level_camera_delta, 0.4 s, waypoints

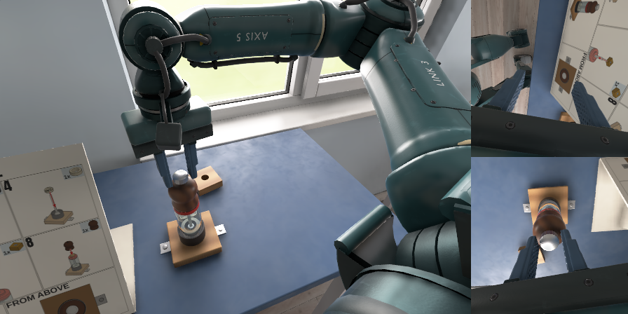R -93 267 276, -1 100 0, -87 0 -50, 32. L -287 283 67, 1 100 -1, -30 1 96, 66. Base. Head -35 40. Camera 466, 0 64 77, 100 0 0

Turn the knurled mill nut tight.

R500500500500405499489 L500500500
